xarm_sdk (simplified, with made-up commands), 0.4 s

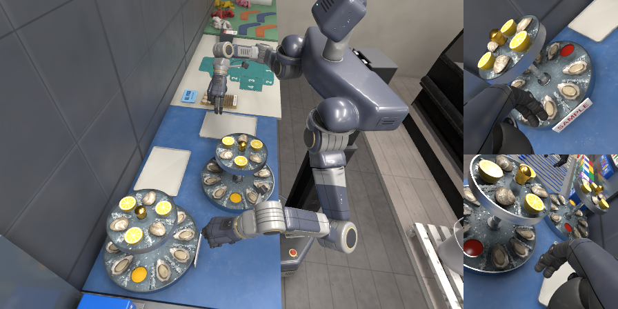R 357 -201 240, 0 0 -100, 26 97 0, 55, tips 15 12 124, 24 81 125, 6 82 125, -10 40 66, -21 39 59. L 393 389 187, 0 0 -100, -94 34 0, 43, tips 15 -18 124, 24 -76 125, 6 -76 126, -10 -40 66, -21 -39 59. Base. Camera 442 713 910, -12 -67 -73, -99 10 6
right.set_servo_cartesian([356.7, -200.7, 239.9, 179.8, -0.3, 165.2])
right.set_gripper_position(486)
right.move_thumb(15.3, 11.6, 124.5)
right.move_index(23.7, 81.3, 125.2)
right.move_middle(6.4, 81.7, 125.4)
right.move_ring(-9.6, 39.8, 65.8)
right.move_little(-20.9, 39.2, 59.5)
left.set_servo_cartesian([393.4, 388.6, 187.0, -180.0, 0.1, -109.9])
left.set_gripper_position(383)
left.move_thumb(14.5, -17.9, 124.3)
left.move_index(23.5, -76.2, 125.4)
left.move_middle(6.2, -76.2, 125.7)
left.move_ring(-10.0, -40.4, 66.1)
left.move_little(-21.1, -39.0, 59.3)
base.move(0.0, 0.0, 0.0)

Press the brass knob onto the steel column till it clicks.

right.set_servo_cartesian([374.4, -292.7, 216.9, 180.1, -0.3, 138.2])
right.set_gripper_position(489)
right.move_thumb(15.4, 11.3, 124.5)
right.move_index(23.7, 81.5, 125.2)
right.move_middle(6.4, 81.8, 125.4)
right.move_ring(-9.6, 39.9, 65.6)
right.move_little(-20.9, 39.6, 59.5)
left.set_servo_cartesian([393.5, 388.6, 187.0, -180.0, 0.1, -109.9])
left.set_gripper_position(385)
left.move_thumb(14.6, -18.6, 124.3)
left.move_index(23.5, -76.2, 125.5)
left.move_middle(6.2, -75.9, 125.6)
left.move_ring(-10.0, -40.5, 66.1)
left.move_little(-21.2, -39.1, 59.4)
